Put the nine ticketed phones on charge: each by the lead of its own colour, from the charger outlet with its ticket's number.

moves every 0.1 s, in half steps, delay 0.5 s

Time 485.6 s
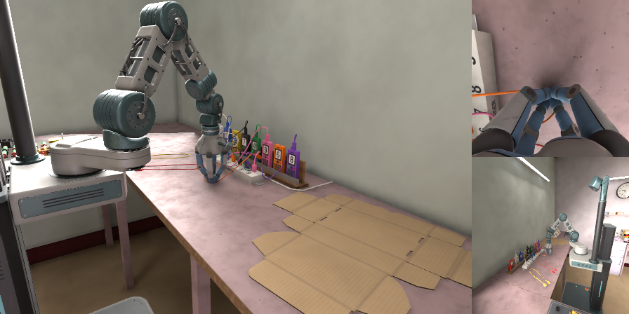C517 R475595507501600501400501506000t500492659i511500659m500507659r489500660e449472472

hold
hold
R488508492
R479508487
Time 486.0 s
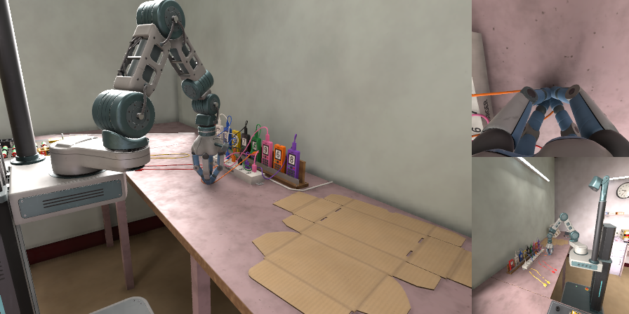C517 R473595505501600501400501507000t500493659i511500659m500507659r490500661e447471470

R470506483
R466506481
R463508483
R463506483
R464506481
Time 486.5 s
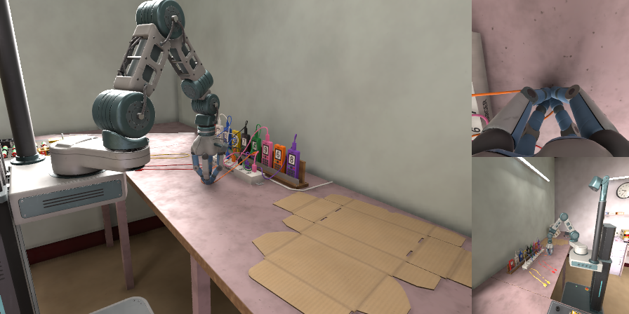C517 R472595505501600501400501507000t500493659i511500659m500507659r490500661e447471470

R464506481
R468506482e488502490
R470506483e490504491
Re495504494
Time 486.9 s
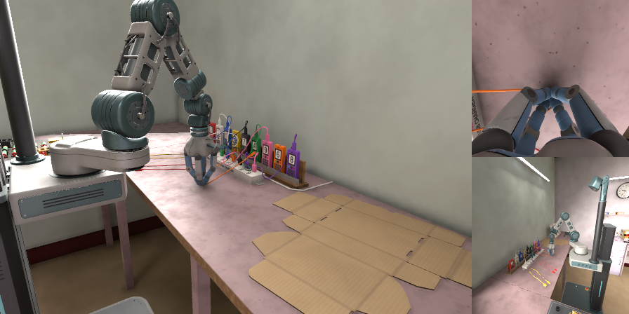C517 R466595502502600501400501507000t500493659i511500659m500507659r490500661e444469468

R491506495
hold
hold
hold
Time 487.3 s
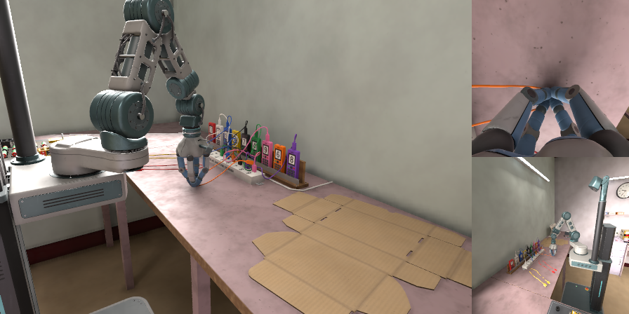C517 R460594499501600501400501507000t500493659i511500659m500507659r489500661e441468466

hold
hold
hold
hold
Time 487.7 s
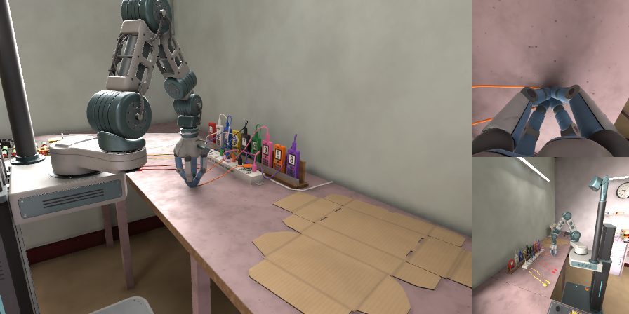C517 R459595498501600501400501507000t500493659i511500659m500507659r489500661e440468464

hold
R490506497499510502500
R483506495499520502500e495506494
R477506493499530502500e489506495
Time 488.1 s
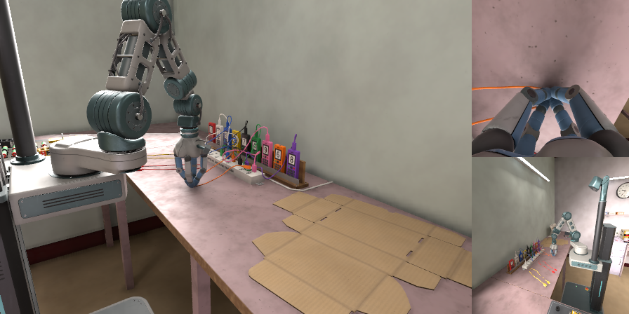C517 R459595498501600501400501507000t500493659i511500659m500507659r489500661e440468464

R473506492499534502500e490504497
R473506494499536502500e489504497
R473506494499538502500e487504494
R473506494499538502500e490504499
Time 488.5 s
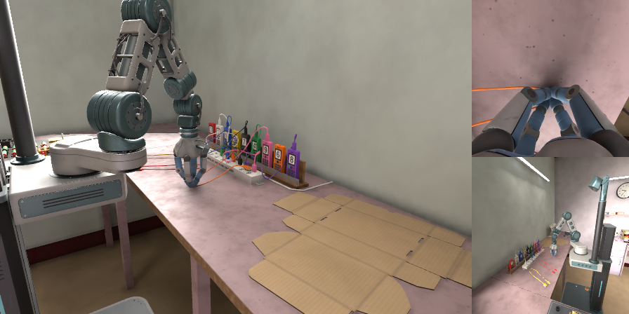C517 R459595498501600501401501511000t500493659i511500659m500507659r489500661e440468464

R475506494499538504500e494500500
R475506494499538504500e494500500
R473506492499538502500e489504497
R473506492499536502500e489506497
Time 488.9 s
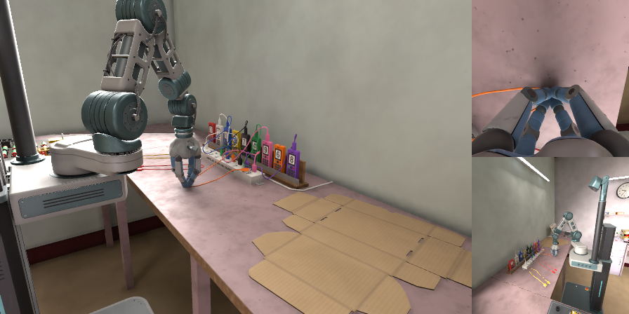C517 R454595497501600501407501536000t500493659i511500659m500507659r489500661e437468462

R475506492499536502500e489506497
R476506495499538504500
R475506494499538504500
R477506493498532501500
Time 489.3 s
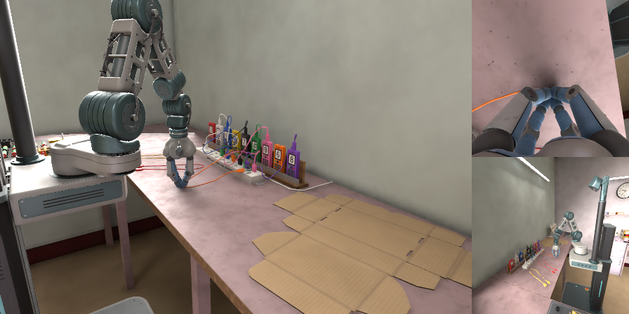C517 R450595497501600501420501560000t500493659i511500659m500507659r489500661e435468461

R481506494498526501500
hold
R491506495499504504500
hold
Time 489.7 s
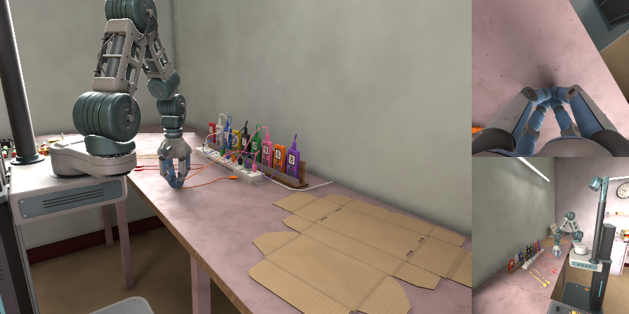C517 R446595496501600501439500580000t500493659i511500659m500507659r489500661e432468459

R493506496499500502500
hold
hold
hold
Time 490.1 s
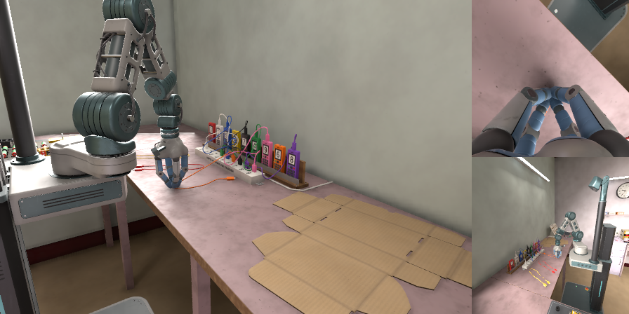C517 R444595495501600500452500588000t500493659i511500659m500507659r489500661e431468459

R495498496t500525484i466500476m500465475
R495488496t500515490i476500484m500477484r527500482
R497472497t500497496i497500494m500499494r504500493
R501458498499504502500t500482499i513500498m500516498r487500497
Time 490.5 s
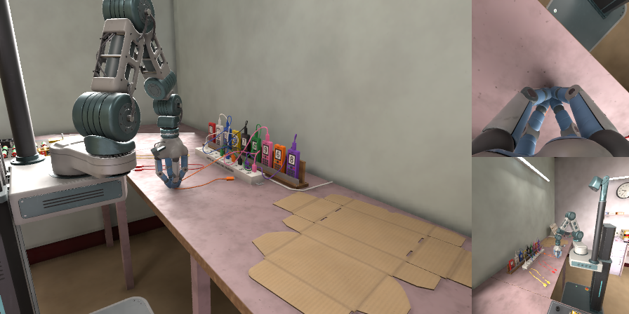C517 R444594495501600501453500588000t500493659i511500659m500507659r489500661e431468459

R508460502499512502500t500482499i514500498m500517498r486500497
R513470506501520504500t500486500i512500500m500515500
R520482508502528507500t500495500r493500500
R525490508502534507500
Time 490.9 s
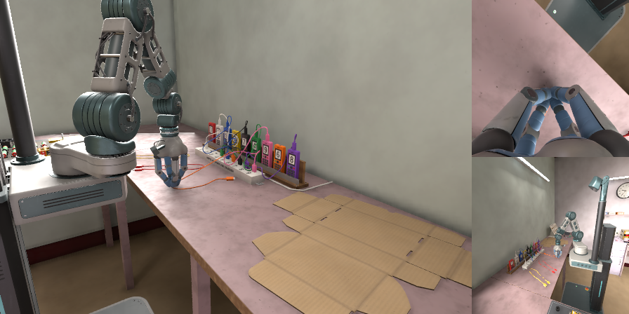C517 R443593495500600500452500588000t500492659i511500659m500508659r489500661e430468458

R527494508503538505500
R526496510505538506500
R527496508505538506500
R527496506505538506500
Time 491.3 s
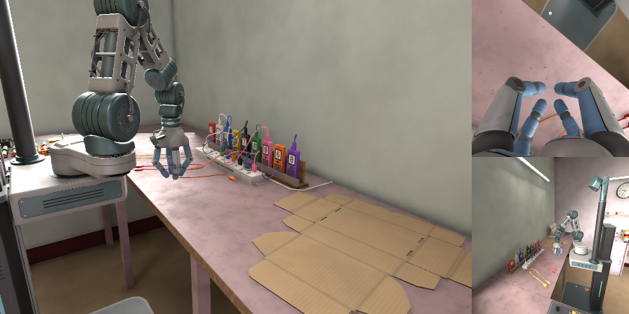C517 R445585496498600501462499593029t500475657i524500657m500524657r477500657e429465452

R527494506507538506500
R527494506507538504500
R527496506507538504500
R527496508507538504500
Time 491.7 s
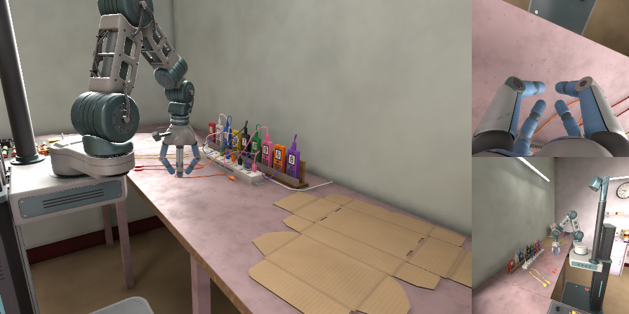C517 R450584498494600504489495599032t500475658i525500657m500525657r475500657e432466451

R525494506507538504500
R526494504508538502500
R526496504508538502500e500504487
R526496504506538502500e499504489
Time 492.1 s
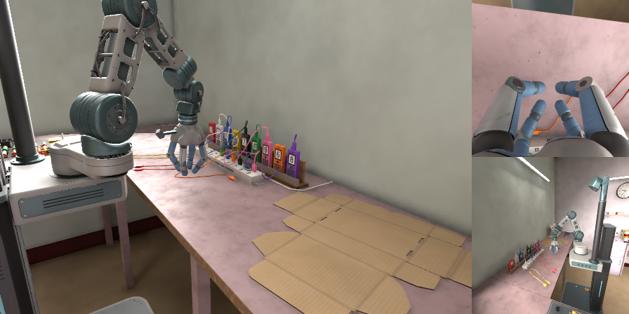C517 R456583499493599510517491598032t500475658i525500657m500525657r475500657e434466450

R526494504506536502500e500506492
R528494504508536500500
R526498504508538500500
R527498502508538500500
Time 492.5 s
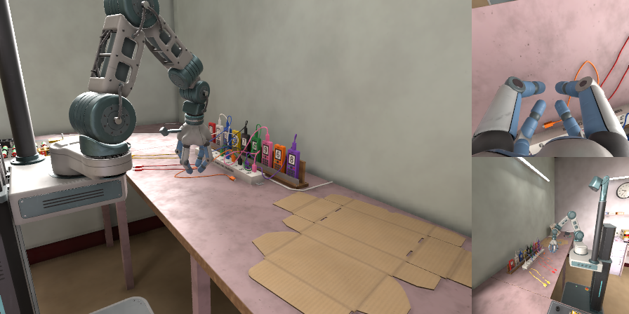C517 R462581500494598517544487589032t500475658i525500657m500525657r475500657e436466448

R527500502509538498500
R527502502507538498500
R524504503507538498500
R524504503507538498500
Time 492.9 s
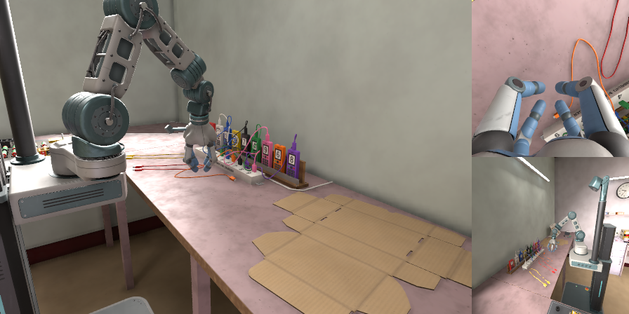C517 R468581501499597523567484572032t500475658i525500657m500525657r475500657e436467446

R525504501507538496500
R525504501507536496500
R525504501507536496500
R522504503506538495500
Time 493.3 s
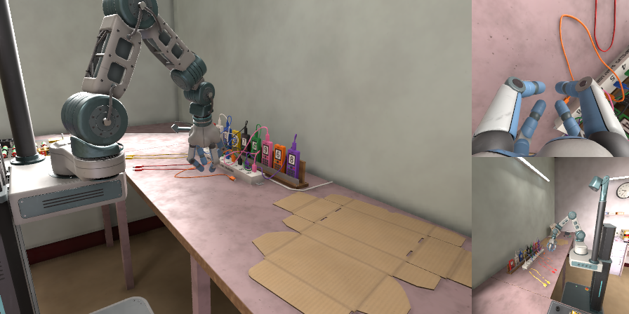C517 R473581502506596528584480550032t500475658i525500657m500525657r475500657e436467445

R522504503506538495500
R522504503506538495500
R523504501506538495500
R523504501504538493500
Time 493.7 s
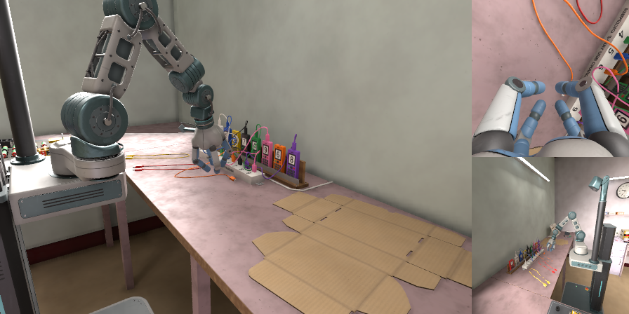C517 R479582502517594530594476523032t500475658i525500657m500525657r475500657e436468446

R522504503504538493500
R522504503504538493500
R523504501504538493500
R520504502502538492500e499514531
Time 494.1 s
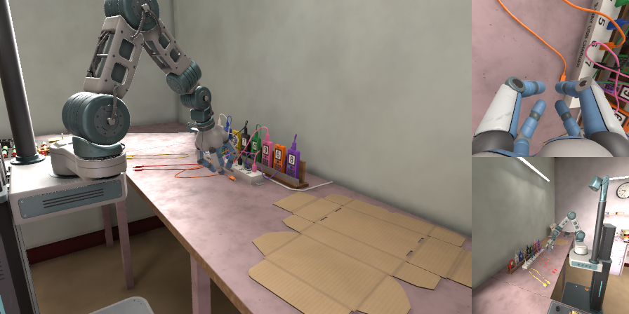C517 R484582503528592528596473495032t500475658i525500657m500525657r475500657e436468448

R520504504502536492500e496518528
R518504501502534492500e500514529
R515502500502526494500
R510502503501516496500
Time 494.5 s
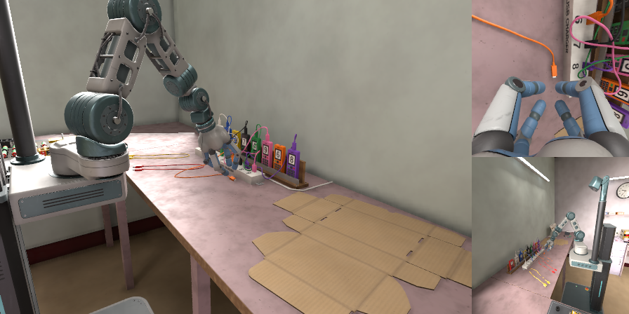C517 R490583503539590521589469467032t500475658i525500657m500526657r475500657e436469453

hold
hold
hold
hold
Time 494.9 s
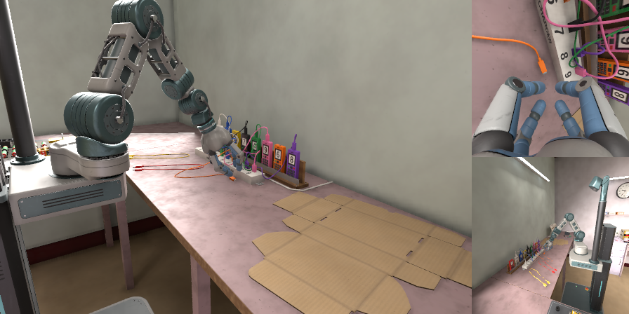C517 R494584503548587512576466445032t500475658i525500657m500526657r475500657e436472459

hold
R500500500500506500500
R498500501500512500500
R494500505500520500500
R492500506500528500500
R491500508500534500500
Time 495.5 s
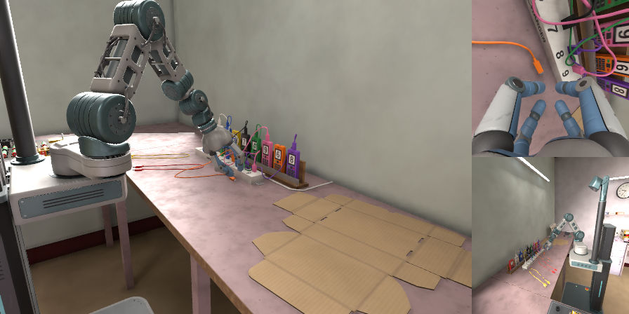C517 R495584503549587510573465442032t500475658i525500657m500526657r475500657e436473461

R491500508500538500500
R491500508500538500500
R491500508498538499500
R490500505498538501500
